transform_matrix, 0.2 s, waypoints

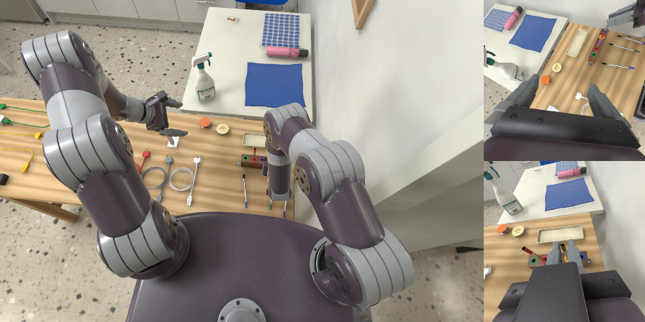R 476 -63 148, 86 7 -50, 8 -100 0, 17. L 493 278 288, 42 -54 -73, -91 -30 -30, 94. Camera 6 9 983, 45 5 -89, 11 -99 0
right matrix: 0.500 0.076 0.863 0.476 0.036 -0.997 0.067 -0.063 0.866 -0.002 -0.501 0.148; gripper: 0.017
left matrix: 0.059 -0.907 0.418 0.493 -0.787 -0.300 -0.539 0.278 0.614 -0.297 -0.731 0.288; gripper: 0.094

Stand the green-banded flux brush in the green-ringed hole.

right matrix: 0.501 0.077 0.862 0.475 0.036 -0.997 0.069 -0.063 0.865 -0.004 -0.502 0.148
left matrix: 0.059 -0.906 0.418 0.493 -0.788 -0.300 -0.538 0.278 0.613 -0.298 -0.731 0.288
